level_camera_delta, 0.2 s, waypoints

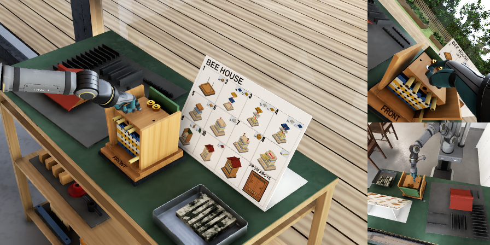R -160 961 1290, 8 99 8, 76 -11 64, 0, tips 28 66 79, 25 92 102, 5 34 53. Base. Camera 1131, 0 60 80, 100 -1 0

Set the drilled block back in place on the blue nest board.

R501501484499500501500t500500500i498494502m500501500 B500500500
